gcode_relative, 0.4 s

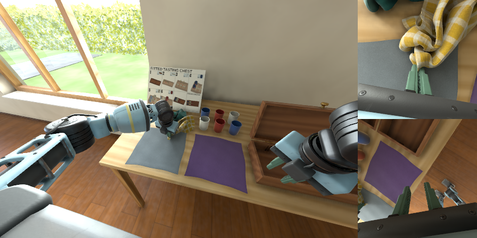R 405 -202 222, 24 -1 -97, -69 -71 -16, 30. L 624 190 34, 25 2 -97, -17 -98 -6, 2. Base. Head 14 40. Camera 189 21 537, 74 19 -64, 25 -97 0

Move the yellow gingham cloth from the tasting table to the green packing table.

T2 G91 G1 X-1.0 Y-0.2 Z10.0 A0.0 B0.0 C0.0 S0.6
